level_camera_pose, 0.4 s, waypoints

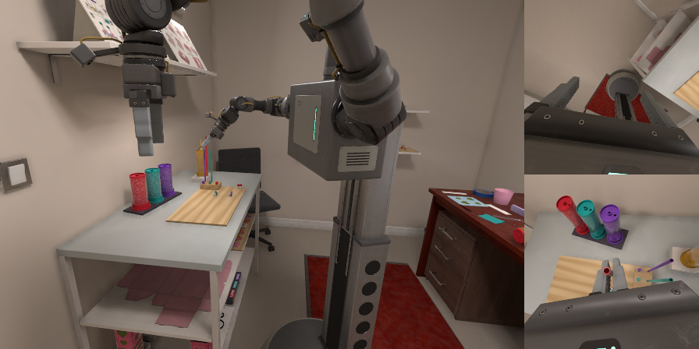R -302 249 1369, -65 75 -15, -22 0 98, 7. L -190 79 456, 0 100 0, -22 0 98, 110. Base. Camera 1380, 1 28 96, 100 -2 0
R424562592435575485478500598007 L452520364500600500478500598110 B500500500

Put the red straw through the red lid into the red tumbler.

R399551562438575477466500594004
